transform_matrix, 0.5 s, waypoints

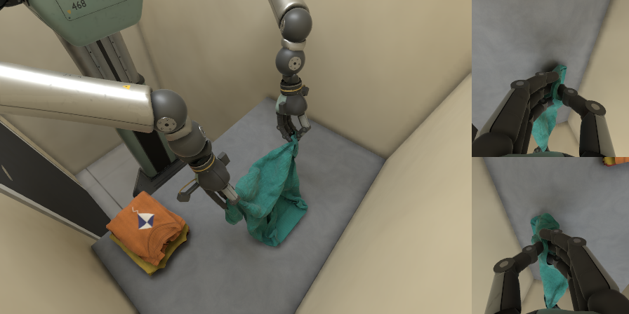R 678 -88 217, 32 11 -94, -95 2 -32, 1, tips 0 -19 142, 23 -7 143, 0 0 146, -23 -7 143. L 684 211 224, 33 -12 -94, 94 2 33, 2, tips 0 18 143, 23 4 144, 0 -1 147, -23 6 144. Base. Camera 877 -256 785, -40 41 -82, 74 68 -2
right matrix: 0.019 -0.947 0.321 0.678 -0.993 0.018 0.113 -0.088 -0.113 -0.321 -0.940 0.217; gripper: 0.001; thumb: 0.000 -0.019 0.142; index: 0.023 -0.007 0.143; middle: 0.000 0.000 0.146; ring: -0.023 -0.007 0.143
left matrix: 0.026 0.943 0.331 0.684 0.992 0.015 -0.122 0.211 -0.120 0.332 -0.936 0.224; gripper: 0.002; thumb: 0.000 0.018 0.143; index: 0.023 0.004 0.144; middle: 0.000 -0.001 0.147; ring: -0.023 0.006 0.144
base: 0.000 0.000 0.000

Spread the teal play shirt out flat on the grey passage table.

right matrix: 0.022 -0.940 0.341 0.693 -0.993 0.020 0.118 -0.090 -0.117 -0.341 -0.933 0.244; gripper: 0.000; thumb: 0.000 -0.012 0.140; middle: 0.000 -0.007 0.143; ring: -0.023 -0.008 0.143
left matrix: 0.028 0.935 0.354 0.700 0.992 0.016 -0.122 0.215 -0.120 0.355 -0.927 0.251; gripper: 0.000; thumb: 0.000 0.009 0.140; index: 0.023 0.004 0.143; middle: 0.000 0.007 0.143; ring: -0.023 0.007 0.143
